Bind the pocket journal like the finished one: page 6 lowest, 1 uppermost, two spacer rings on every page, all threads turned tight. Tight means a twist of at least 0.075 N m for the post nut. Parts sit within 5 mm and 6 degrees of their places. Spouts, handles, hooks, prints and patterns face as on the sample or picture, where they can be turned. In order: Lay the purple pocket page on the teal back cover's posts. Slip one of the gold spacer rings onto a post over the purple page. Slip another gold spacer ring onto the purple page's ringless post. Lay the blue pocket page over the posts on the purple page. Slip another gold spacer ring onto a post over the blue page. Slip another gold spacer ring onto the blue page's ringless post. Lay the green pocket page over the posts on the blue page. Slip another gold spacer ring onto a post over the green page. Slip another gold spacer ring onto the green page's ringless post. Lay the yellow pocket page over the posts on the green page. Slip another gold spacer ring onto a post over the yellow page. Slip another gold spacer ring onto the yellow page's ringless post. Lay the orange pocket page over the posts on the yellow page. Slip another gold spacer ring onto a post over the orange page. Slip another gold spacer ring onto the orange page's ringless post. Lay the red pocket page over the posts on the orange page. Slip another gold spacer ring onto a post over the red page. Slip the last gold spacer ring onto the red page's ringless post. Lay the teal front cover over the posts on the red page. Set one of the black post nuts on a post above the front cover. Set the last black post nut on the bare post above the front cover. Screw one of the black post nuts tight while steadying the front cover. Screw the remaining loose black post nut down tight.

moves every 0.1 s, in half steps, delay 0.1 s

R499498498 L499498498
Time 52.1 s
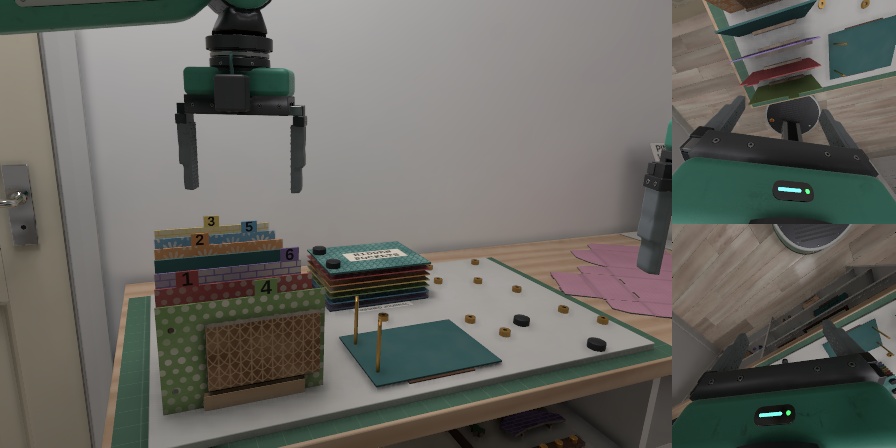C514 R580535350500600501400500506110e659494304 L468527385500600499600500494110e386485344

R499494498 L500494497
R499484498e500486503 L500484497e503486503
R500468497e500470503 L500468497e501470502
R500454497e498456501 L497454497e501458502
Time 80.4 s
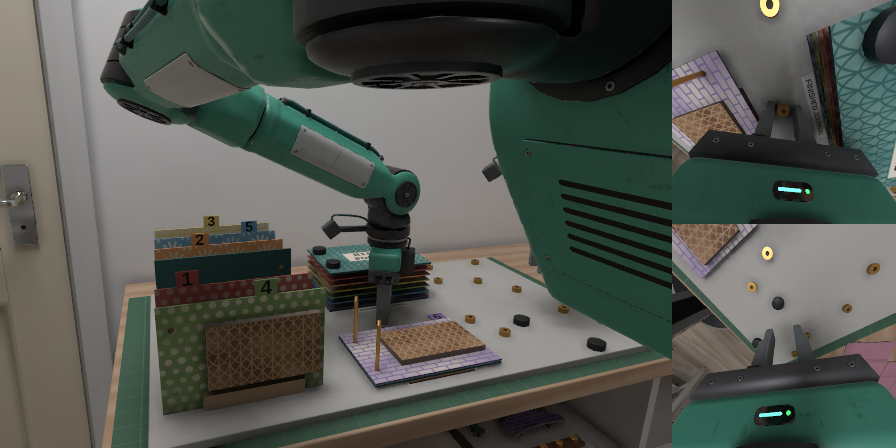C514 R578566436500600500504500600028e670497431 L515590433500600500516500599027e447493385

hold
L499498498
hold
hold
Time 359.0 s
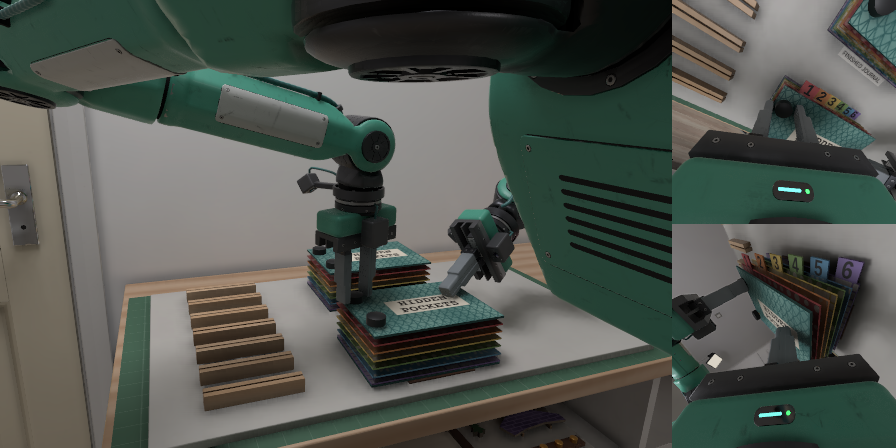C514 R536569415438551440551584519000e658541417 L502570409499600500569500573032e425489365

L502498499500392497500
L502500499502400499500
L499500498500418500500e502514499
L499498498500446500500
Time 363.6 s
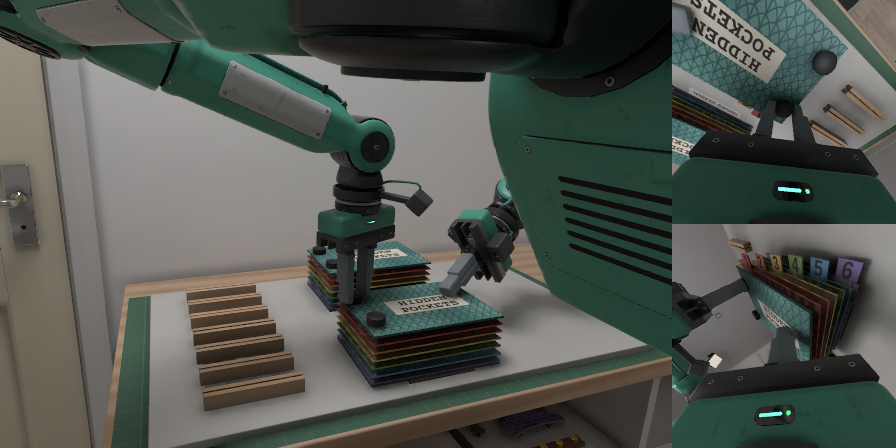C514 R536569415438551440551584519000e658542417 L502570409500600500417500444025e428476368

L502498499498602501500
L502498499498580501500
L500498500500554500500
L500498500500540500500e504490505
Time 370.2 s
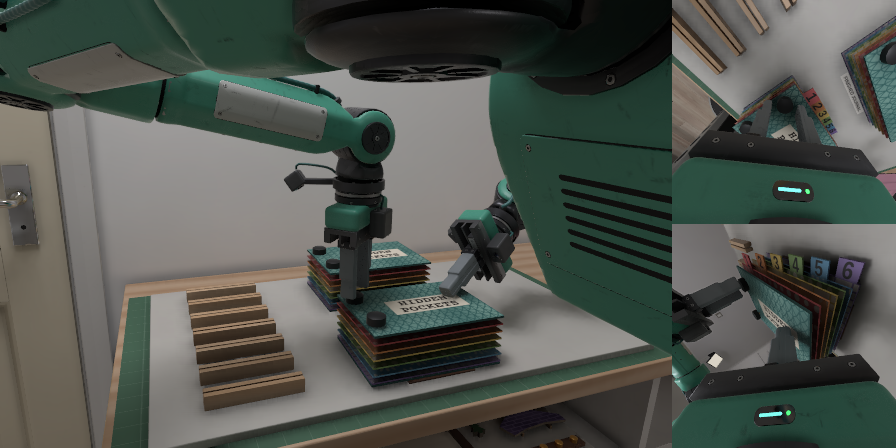C514 R536569415437550440550585518000e658541417 L502566409500600500543500590036e424490364

L513464463500476500500
L516474452500466500500
L520484446500462500500
L520492446500462500500
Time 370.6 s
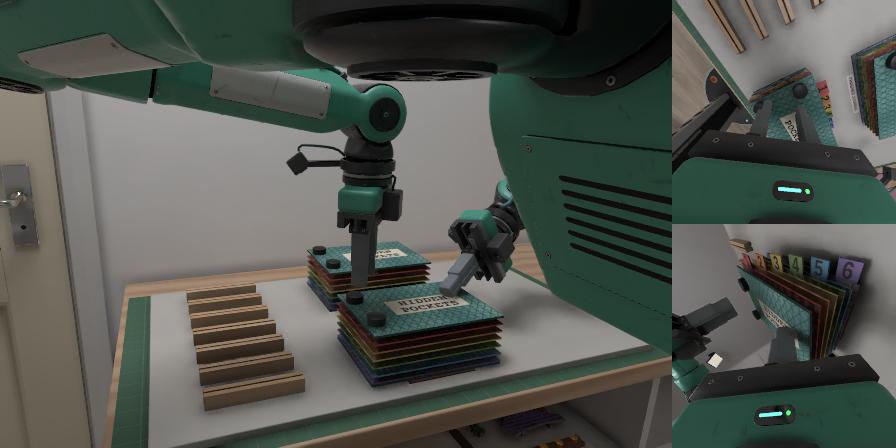C514 R536569415437550440550585519000e658541417 L505559400500600500521500598036e422486362

L519506449500464500500
L516518454500470500500
L511524470500482500500
L504524486500492500500
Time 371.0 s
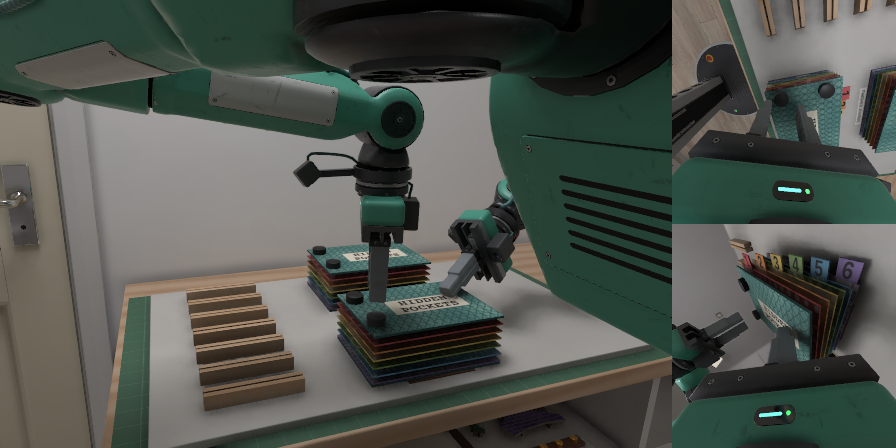C514 R536569415437550440550585519000e658541417 L509562391500600500500500600036e422490361

L502514496
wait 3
L500500500
hold
hold
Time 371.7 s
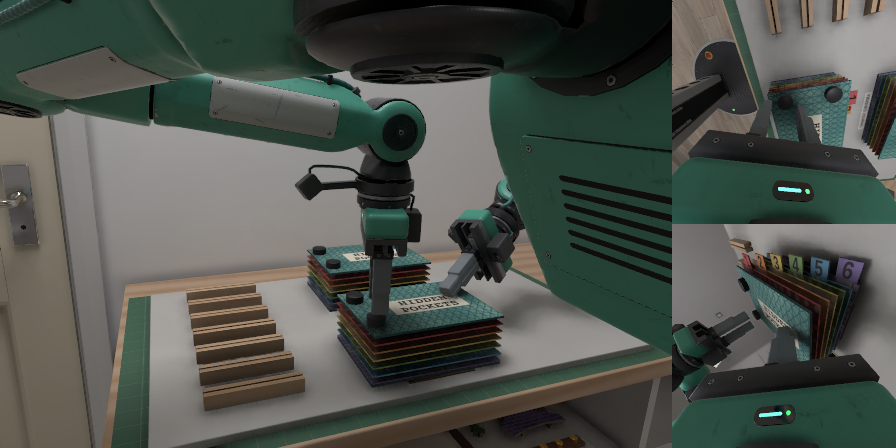C514 R536569415437550440550585519000e658541417 L509564391500600500500500600036e423491361

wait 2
L500512500
L498524501e501508502
L498530501e503508503
L500526500e501510502
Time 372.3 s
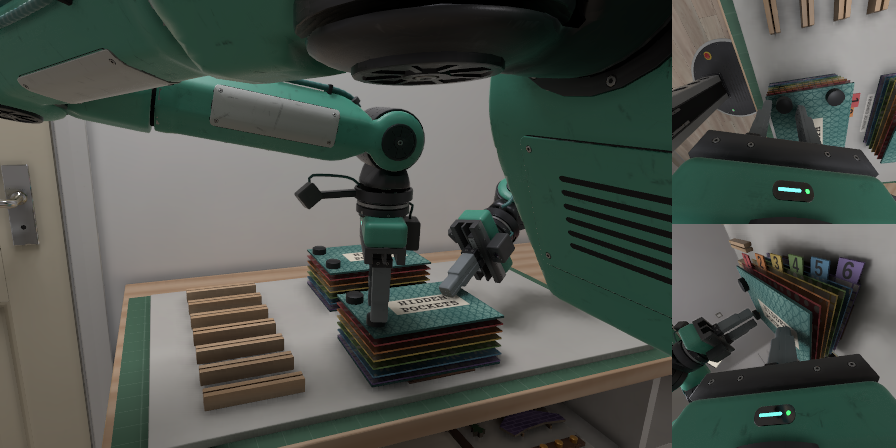C514 R536569415437550440550585519000e658541417 L509567391500600500500500600036e423492362

L502516499e500510500
hold
hold
L500498497500500500484
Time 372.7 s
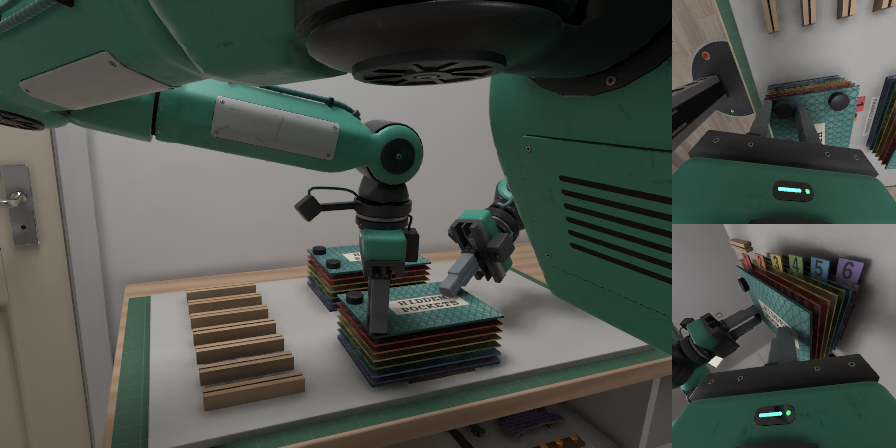C514 R536569415437550440550585519000e658541417 L509570391500600500500500600036e423494362

hold
hold
hold
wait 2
L500500500500526500508
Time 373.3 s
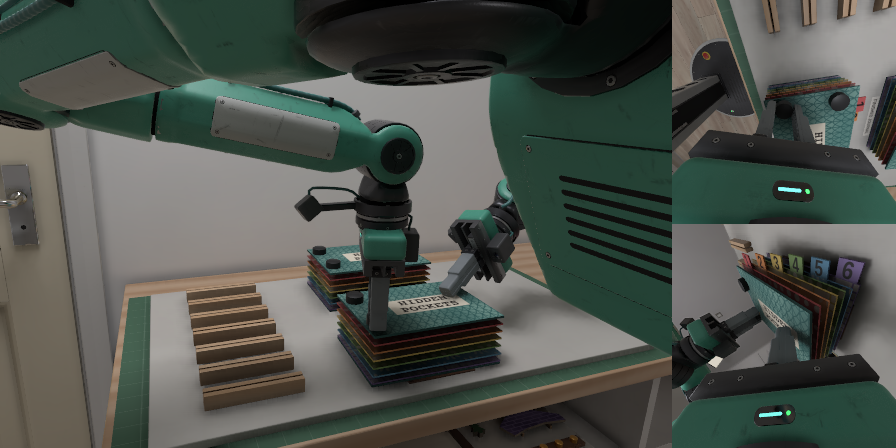C514 R536569415437550440550585519000e658541417 L509570391500600500500500600025e423494362

L500500500500554500500
L500500500500582500500
L500500500500598500500e502474509
L500500500500608500500
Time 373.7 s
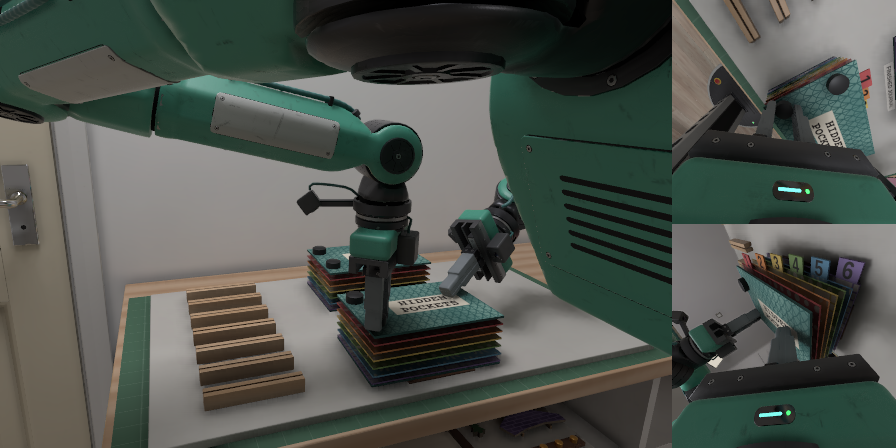C514 R536569415437550440550584519000e658541417 L509570391500600500550500587025e423491363

L500500500501608502500
L500498500501608502500e506474510
L500498500501610502500
L500498500500610500500
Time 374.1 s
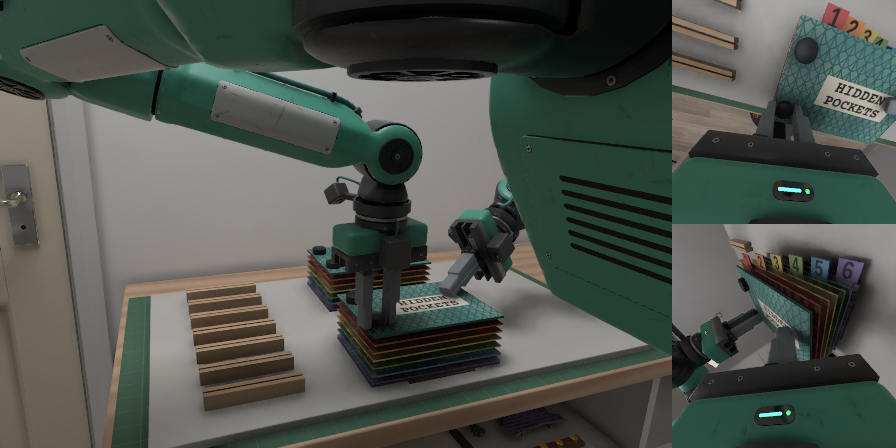C514 R536569415437550440550584519000e658541417 L508570391500600500596500527025e424485365

L502498499500608500500e509476511
L503498500501608502500
L503498500501608502500e512472514
L503498500501608502500
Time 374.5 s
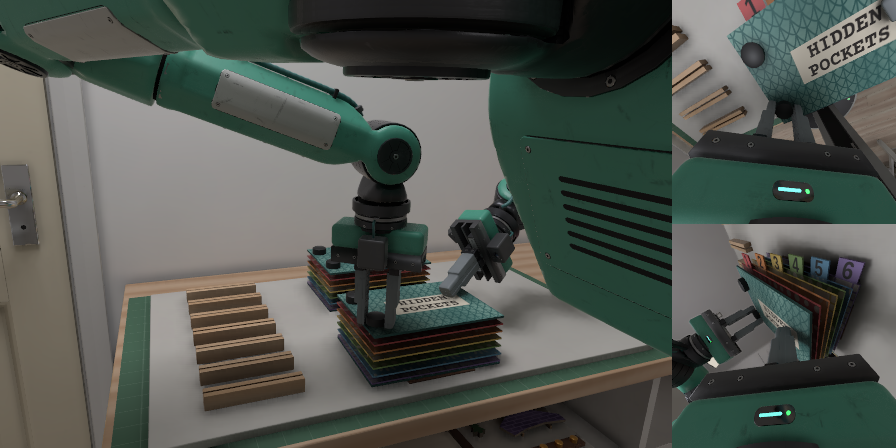C514 R536569415438550440550584519000e658541417 L508570391500600500588500452025e426480366

L503498500501608502500
L502498499501608502500e512476511
L502498499501610502500
L502498499501608502500
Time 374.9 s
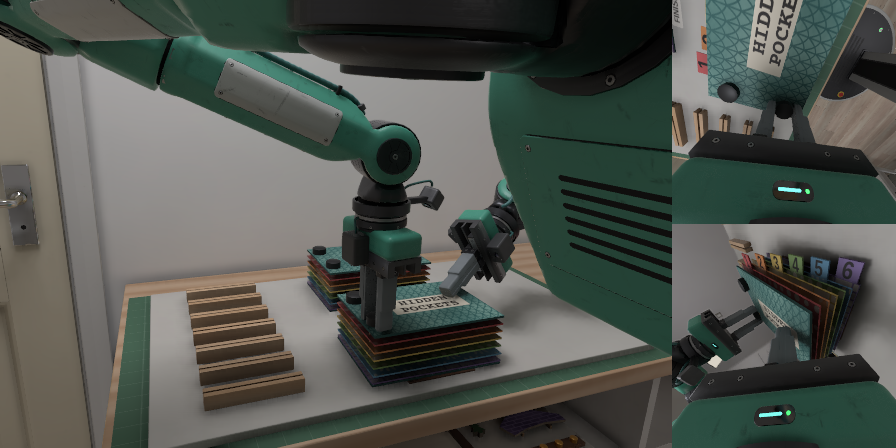C514 R536569415438550440550584519000e658541417 L508570391500600500529500404025e428475368

L502498499501608502500e512474511
L502498499500608500500
L502498499500610500500
L502498499501608502500e515474511
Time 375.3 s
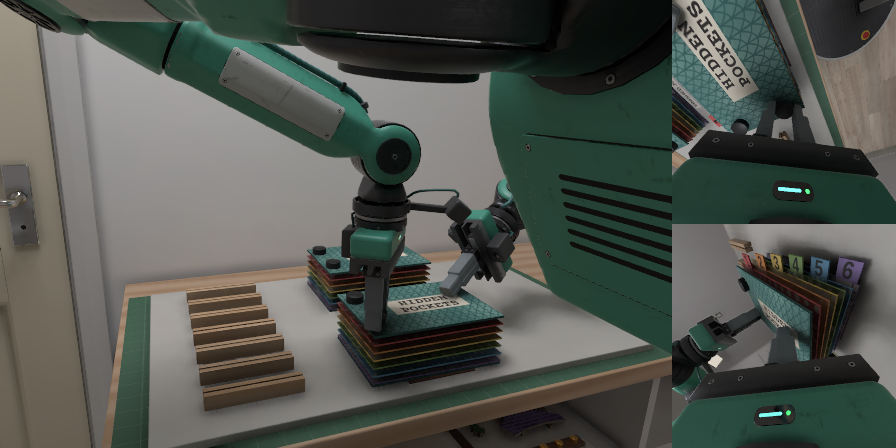C514 R536569415438550440550584519000e658541417 L508571391500600500462500407025e429471370

L502498499501608502500
L502498499500610500500
L502498499500608500500
L502498499500608500500
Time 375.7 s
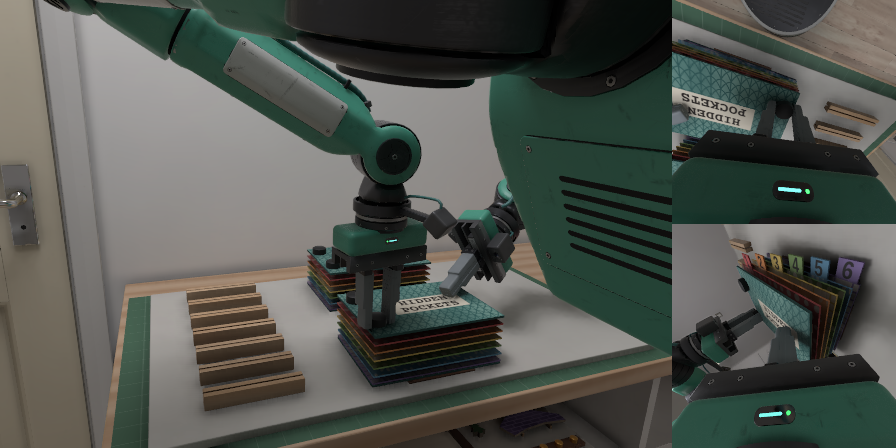C514 R536569415437550440550584519000e658541417 L509571391500600500405500470025e432466372

L500498497500608500500e499506498
L500498497501610502500
L500498497501610502500
L499498498500608503500
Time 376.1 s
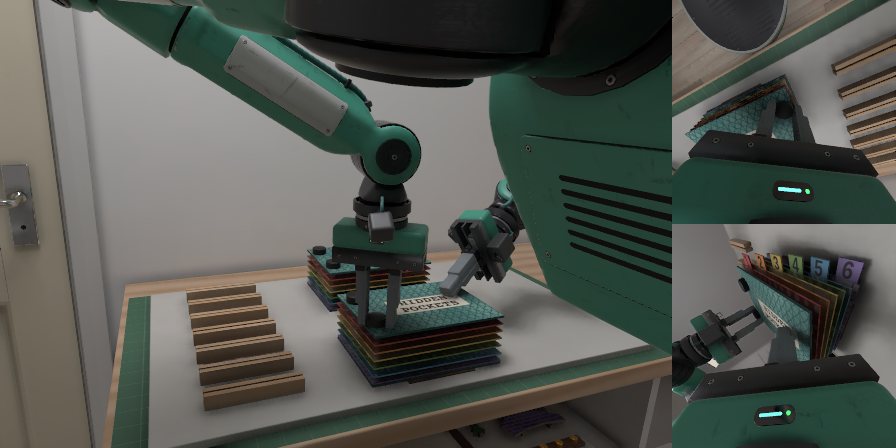C514 R536569415438550440550584519000e658541417 L509571391501600500411500545025e433465372

L499498498500606503500
L499498498501590502500
L499498498500570500500
L499498498500542500500
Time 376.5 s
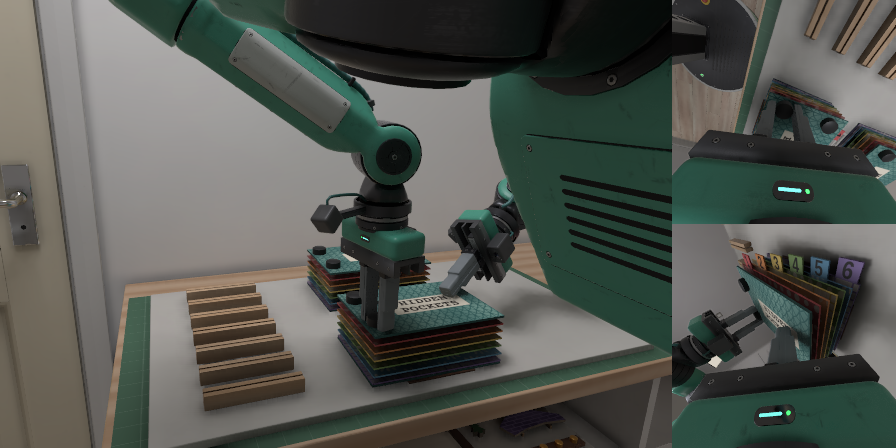C514 R536569415437550440550585519000e658541417 L509571391501600500452500587025e434462373

hold
hold
hold
L499498498501500502510
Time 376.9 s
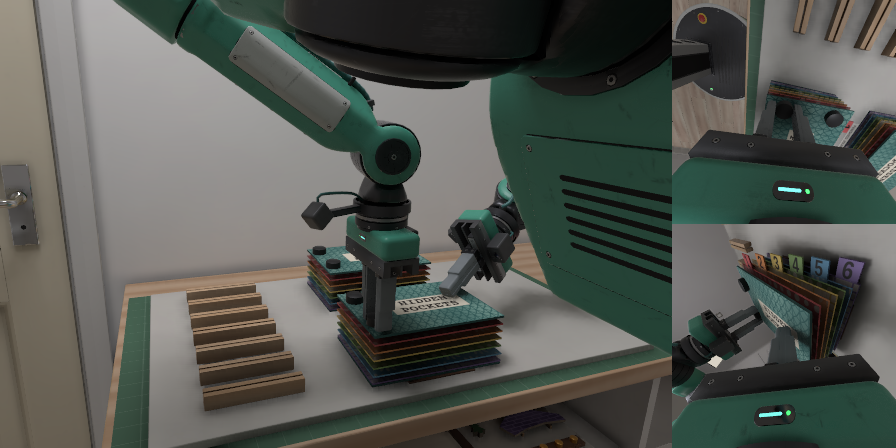C514 R536569415437550440550585518000e658541417 L509571391501600500463500593025e435461373

L499498498501500502507
hold
L502498499
L502498499500486500500
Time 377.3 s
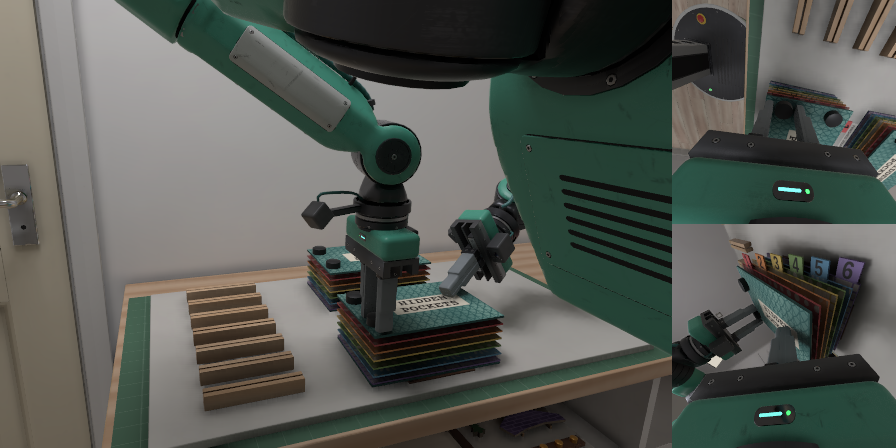C514 R536569415437550440550585519000e658541417 L509570391500600500463500593032e435461373

L502498499500460500500
L500500497499432498500e495512497
L499500498500408497500
L499500498502396499500
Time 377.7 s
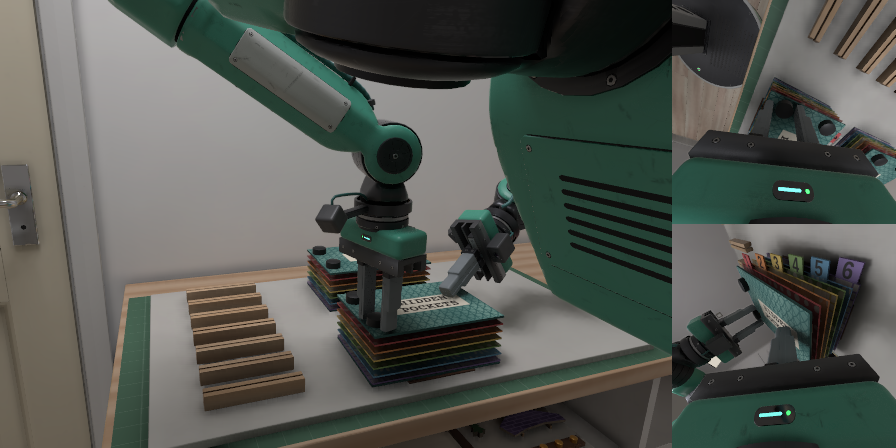C514 R536569415437550440550585518000e658541417 L509570391500600500434500575032e434462373

L500498497500392500500
L500500497500390500500
L499500498500390500500e489520494
L500500497500390500500
